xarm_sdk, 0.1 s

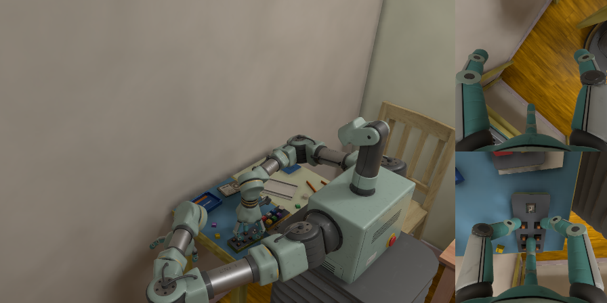R 389 42 33, 1 0 -100, -81 59 -1, 38, tips 0 -28 146, 23 13 145, -23 13 145. L 417 368 106, 30 12 -95, -32 -92 -22, 142, tips 0 82 147, 71 -41 147, -71 -41 147. Base. Camera -406 955 1211, 58 -59 -56, -70 -72 2
right.set_servo_cartesian([389.0, 42.4, 33.2, -179.5, 0.0, -126.1])
right.set_gripper_position(225)
right.move_thumb(0.0, -27.9, 145.5)
right.move_index(23.3, 12.6, 145.0)
right.move_middle(-22.7, 12.8, 145.0)
left.set_servo_cartesian([416.8, 368.0, 105.8, -167.2, -13.7, -22.1])
left.set_gripper_position(850)
left.move_thumb(0.0, 82.0, 146.6)
left.move_index(71.1, -41.0, 146.5)
left.move_middle(-71.1, -41.0, 146.5)
base.move(0.0, 0.0, 0.0)

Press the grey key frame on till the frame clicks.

right.set_servo_cartesian([388.7, 42.2, 18.3, -180.0, -0.3, -126.1])
right.set_gripper_position(183)
right.move_thumb(0.0, -23.8, 144.5)
right.move_index(17.3, 9.6, 144.1)
right.move_middle(-17.6, 9.8, 144.1)
left.set_servo_cartesian([418.3, 368.4, 104.8, -167.3, -13.6, -22.1])
base.move(0.1, 0.0, 0.0)
